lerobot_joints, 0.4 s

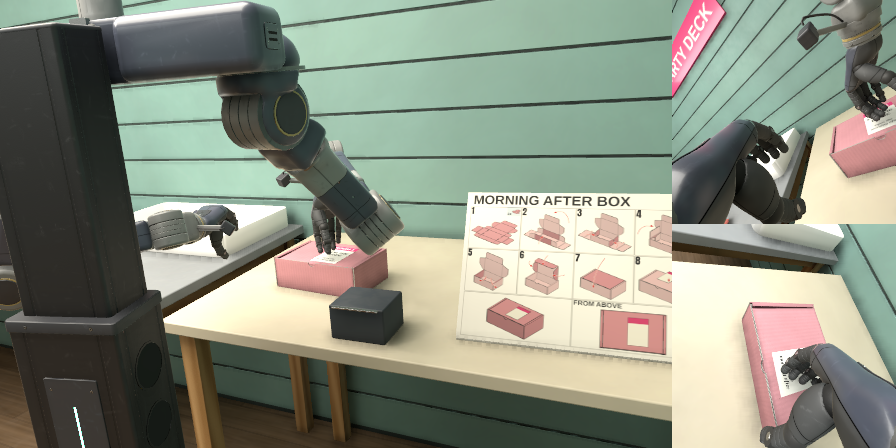R joints 27 46 -54 76 36 -82 2, 557 -143 123, -23 -11 -97, 88 41 -25, 70, tips 15 4 125, 21 90 125, 5 89 126, -13 90 122, -27 90 109. L joints 71 23 -133 114 -56 -70 77, 440 49 182, 64 0 -77, -77 0 -64, 60, tips 15 -9 125, 21 -84 126, 4 -84 125, -13 -85 122, -27 -87 109. Torso joints 640. Base. Camera -740 -520 532, 94 25 -25, 23 -97 -8
{"right_j1.pos": 27.5, "right_j2.pos": 46.3, "right_j3.pos": -54.2, "right_j4.pos": 75.9, "right_j5.pos": 36.4, "right_j6.pos": -81.6, "right_j7.pos": 1.8, "right_grip.pos": 73, "right_thumb_x.pos": 15.0, "right_thumb_y.pos": 4.3, "right_thumb_z.pos": 124.5, "right_index_x.pos": 20.9, "right_index_y.pos": 89.5, "right_index_z.pos": 125.4, "right_middle_x.pos": 4.7, "right_middle_y.pos": 89.1, "right_middle_z.pos": 126.1, "right_ring_x.pos": -12.6, "right_ring_y.pos": 89.7, "right_ring_z.pos": 121.7, "right_little_x.pos": -27.0, "right_little_y.pos": 90.3, "right_little_z.pos": 108.8, "left_j1.pos": 70.6, "left_j2.pos": 23.3, "left_j3.pos": -133.0, "left_j4.pos": 114.3, "left_j5.pos": -55.9, "left_j6.pos": -69.9, "left_j7.pos": 76.7, "left_grip.pos": 63, "left_thumb_x.pos": 14.5, "left_thumb_y.pos": -9.0, "left_thumb_z.pos": 124.7, "left_index_x.pos": 21.2, "left_index_y.pos": -84.2, "left_index_z.pos": 125.9, "left_middle_x.pos": 4.0, "left_middle_y.pos": -84.2, "left_middle_z.pos": 125.4, "left_ring_x.pos": -12.8, "left_ring_y.pos": -84.7, "left_ring_z.pos": 121.7, "left_little_x.pos": -27.4, "left_little_y.pos": -86.8, "left_little_z.pos": 109.5, "t1.pos": 640.5, "forward.pos": 0.0, "left.pos": 0.0, "turn_left.pos": 0.0}

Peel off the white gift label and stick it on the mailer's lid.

{"right_j1.pos": 36.4, "right_j2.pos": 48.9, "right_j3.pos": -50.4, "right_j4.pos": 86.0, "right_j5.pos": 41.2, "right_j6.pos": -93.6, "right_j7.pos": -2.5, "right_grip.pos": 73, "right_thumb_x.pos": 15.0, "right_thumb_y.pos": 3.9, "right_thumb_z.pos": 124.5, "right_index_x.pos": 20.9, "right_index_y.pos": 89.4, "right_index_z.pos": 125.4, "right_middle_x.pos": 3.7, "right_middle_y.pos": 89.1, "right_middle_z.pos": 125.1, "right_ring_x.pos": -12.6, "right_ring_y.pos": 90.4, "right_ring_z.pos": 121.7, "right_little_x.pos": -27.4, "right_little_y.pos": 92.2, "right_little_z.pos": 108.5, "left_j1.pos": 70.6, "left_j2.pos": 23.3, "left_j3.pos": -133.1, "left_j4.pos": 114.3, "left_j5.pos": -56.0, "left_j6.pos": -69.9, "left_j7.pos": 76.8, "left_grip.pos": 63, "left_thumb_x.pos": 14.6, "left_thumb_y.pos": -9.1, "left_thumb_z.pos": 124.7, "left_index_x.pos": 21.1, "left_index_y.pos": -84.3, "left_index_z.pos": 125.9, "left_middle_x.pos": 4.1, "left_middle_y.pos": -83.6, "left_middle_z.pos": 125.3, "left_ring_x.pos": -12.9, "left_ring_y.pos": -84.6, "left_ring_z.pos": 121.6, "left_little_x.pos": -27.0, "left_little_y.pos": -86.2, "left_little_z.pos": 109.5, "t1.pos": 640.6, "forward.pos": 0.0, "left.pos": 0.0, "turn_left.pos": 0.0}
